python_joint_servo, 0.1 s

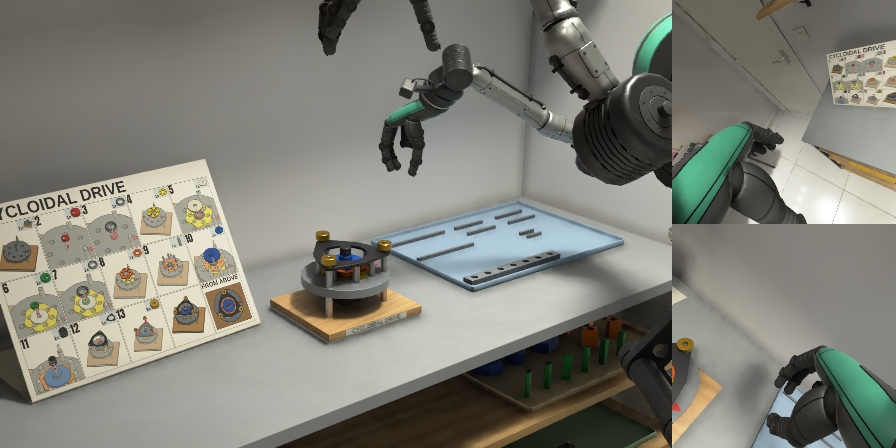R joints 14 47 6 116 21 -102 53, 454 -443 1030, 1 0 -100, 66 -75 0, 30, tips 15 25 124, 24 69 125, 6 69 125, -10 40 66, -21 39 60. L joints 98 27 -38 79 52 -115 30, 540 188 1366, 0 0 -100, -100 0 0, 96, tips 15 12 123, 21 -106 124, 4 -106 125, -13 -107 122, -28 -104 102. Torso joints 330. Base. Camera 624 1384 1572, -3 -94 -34, -100 3 0
right.servo_j([0.240, 0.829, 0.104, 2.020, 0.369, -1.780, 0.933])
right.gripper.move(0.030)
right.move_thumb(0.015, 0.025, 0.124)
right.move_index(0.024, 0.069, 0.125)
right.move_middle(0.006, 0.069, 0.125)
right.move_ring(-0.010, 0.040, 0.066)
right.move_little(-0.021, 0.039, 0.060)
left.servo_j([1.705, 0.470, -0.669, 1.386, 0.903, -2.008, 0.529])
left.gripper.move(0.096)
left.move_thumb(0.015, 0.012, 0.123)
left.move_index(0.021, -0.106, 0.124)
left.move_middle(0.004, -0.106, 0.125)
left.move_ring(-0.013, -0.107, 0.122)
left.move_little(-0.028, -0.104, 0.102)
torso.move(0.330)
base.move(0.000, 0.000, 0.000)

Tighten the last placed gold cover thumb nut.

right.servo_j([0.240, 0.832, 0.106, 2.019, 0.369, -1.782, 0.931])
right.move_middle(0.007, 0.070, 0.125)
right.move_ring(-0.010, 0.040, 0.065)
